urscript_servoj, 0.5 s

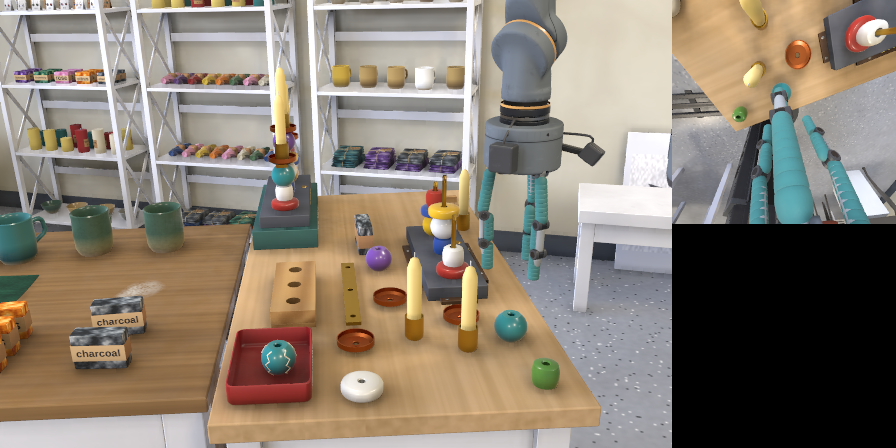R joints -75 78 44 138 -4 -2 -68, 350 142 127, 0 0 -100, 94 -33 -1, 63. Torso joints 875. Base. Camera -155 914 519, 71 -61 -35, -66 -75 -3
servoj([-1.3156, 1.3586, 0.7621, 2.4081, -0.0745, -0.0270, -1.1920])
rq_move(130)
set_torso([0.875])
set_base([0.000, 0.000, 0.0000])

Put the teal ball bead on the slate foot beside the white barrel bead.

servoj([-1.6108, 1.6700, 0.9577, 2.1473, -0.1668, 0.0472, -1.1408])
set_base([0.000, 0.000, 0.0001])
